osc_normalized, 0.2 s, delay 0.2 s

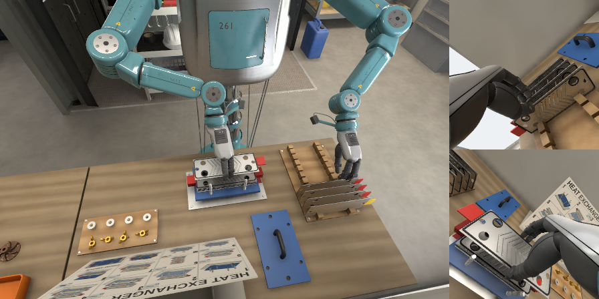R 485 -101 137, 0 0 -100, 100 3 0, 71, tips 15 3 125, 24 89 126, 7 89 125. L 554 265 111, 26 0 -97, -97 -1 -26, 12, tips 15 -33 125, 23 -60 125, 6 -61 125. Base. Camera 885 -176 733, -61 11 -79, 16 99 2

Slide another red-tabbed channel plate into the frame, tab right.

[0.000, -0.001, -0.005, 0.000, 0.000, 0.000, -0.17, 0.000, 0.000, 0.000, 0.000, 0.000, 0.000, 0.000, 0.000, 0.000, 0.001, -0.002, -0.010, 0.000, 0.000, 0.000, 0.75, 0.000, 0.000, 0.000, 0.000, 0.000, 0.000, 0.000, 0.000, 0.000, 0.000, 0.000, 0.000]
